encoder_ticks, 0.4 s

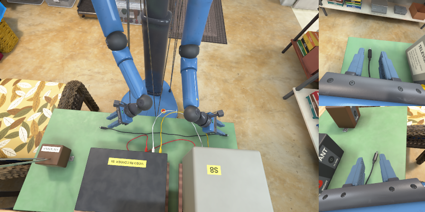R joints -41 19 57 127 91 109, 509 -84 77, 39 -72 -57, -88 -48 -1, 36. L joints 14 1 80 -56 -77 -89, 409 482 79, -6 82 -57, 100 7 0, 36. Torso joints 786. Base. Camera 767 193 872, -46 -6 -89, -23 97 5
1584,2263,2694,3488,3089,3287,36,2208,2063,2959,1408,1169,1039,36,786,0,0,2048

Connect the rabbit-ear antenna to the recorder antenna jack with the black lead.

1584,2262,2695,3487,3089,3287,36,2208,2062,2961,1409,1168,1039,36,786,0,2,2048
